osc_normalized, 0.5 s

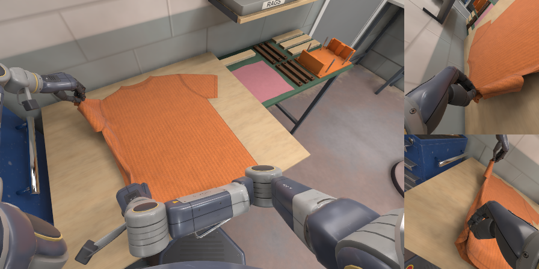R 202 195 221, -12 12 -99, 83 56 -3, 0, tips 15 53 119, 18 58 125, 3 56 125, -12 53 121, -28 54 109. L 580 457 268, 20 8 -98, -68 73 -8, 0, tips 16 -46 121, 17 -59 126, 4 -55 124, -13 -51 122, -28 -53 110. Base. Head 0 57. Camera 103 3 774, 54 0 -84, 0 -100 0

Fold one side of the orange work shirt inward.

[-0.074, 0.130, -0.152, -0.071, -0.037, -0.003, 1.00, 0.000, 0.000, 0.000, 0.000, 0.000, 0.000, 0.000, 0.000, 0.000, 0.000, 0.000, 0.000, 0.000, 0.000, 0.000, -0.113, 0.210, -0.275, -0.036, 0.032, -0.002, 1.00, 0.000, 0.000, 0.000, 0.000, 0.000, 0.000, 0.000, 0.000, 0.000, 0.000, 0.000, 0.000, 0.000, 0.000, 0.000, 0.000, 0.000, 0.000, 0.000, 0.000]
